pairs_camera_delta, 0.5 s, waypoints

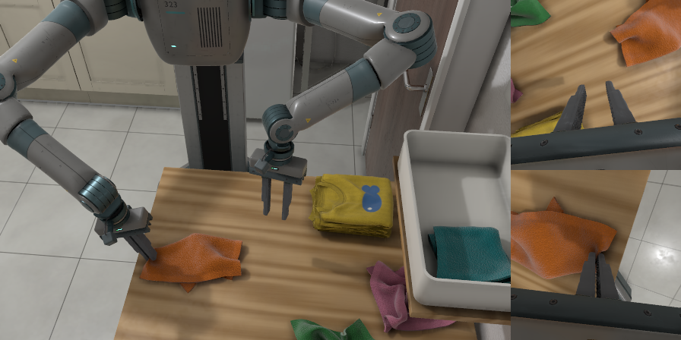R -276 222 1369, 32 65 69, -95 20 25, 4. L 52 104 1314, -1 80 60, -94 -22 27, 37. Base. Camera 1184, -1 -68 -74

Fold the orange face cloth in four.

R: position x=-25 y=-4 z=+4 rotation rx=+0.1 ry=+4.2 rz=+1.1 grip=-3 | L: position x=+9 y=+3 z=-8 rotation rx=+2.6 ry=+3.8 rz=+2.3 | base forward=+0 left=+0 turn_left=+0.0
